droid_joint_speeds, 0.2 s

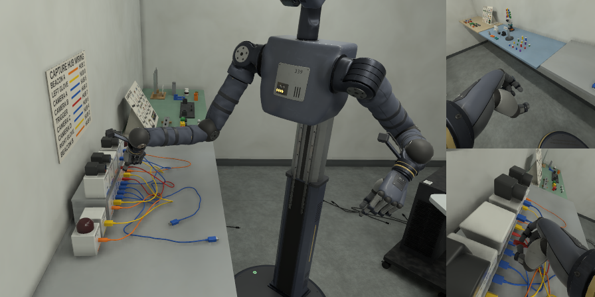R joints 20 15 5 79 -30 -106 123, 485 -485 120, 23 -23 -94, -70 -72 0, 0, tips 18 36 107, 18 56 109, 5 40 64, -10 38 59, -20 38 54. L joints -50 16 50 137 71 -62 10, 265 370 241, 19 -49 -85, -93 -36 0, 17, tips 15 -24 124, 15 -69 126, 6 -43 74, -9 -40 66, -21 -39 60. Torso joints 908. Base. Camera 1180 630 776, -69 -60 -40, -67 74 5

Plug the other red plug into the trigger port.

[0.05, 0.02, 0.01, -0.09, 0.01, 0.05, 0.00, 1.00, 0.000, 0.000, 0.000, 0.000, 0.000, 0.000, 0.000, 0.000, 0.000, 0.000, 0.000, 0.000, 0.000, 0.000, 0.000, 0.00, 0.00, 0.00, 0.00, -0.01, 0.00, 0.00, 0.82, 0.000, 0.000, 0.000, 0.000, 0.000, 0.000, 0.000, 0.000, 0.000, 0.000, 0.000, 0.000, 0.000, 0.000, 0.000, 0.000, 0.000, 0.000, 0.00]
